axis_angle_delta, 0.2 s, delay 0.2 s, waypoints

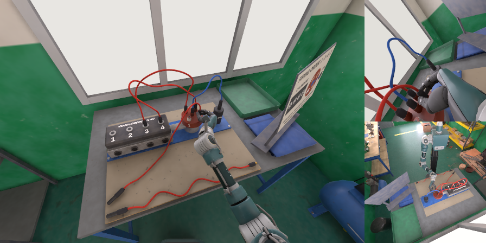R 662 -102 162, 86 45 -26, 45 -89 -5, 12, tips 17 31 124, 23 58 127, 6 58 124, -10 43 56, -22 42 51. Base. Camera 129 -4 681, 68 0 -74, -1 -100 0

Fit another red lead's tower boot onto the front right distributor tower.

position: 0.0 0.2 -1.1; rotation: -0.83 0.53 0.18 0.1; gripper: 0.0; thumb: 0.3 2.9 -1.2; index: -0.3 -1.9 -0.8; middle: 0.0 -1.2 -0.6; ring: 0.0 0.0 0.0; little: 0.1 -0.1 0.0
base: 0.0 0.0 0.0
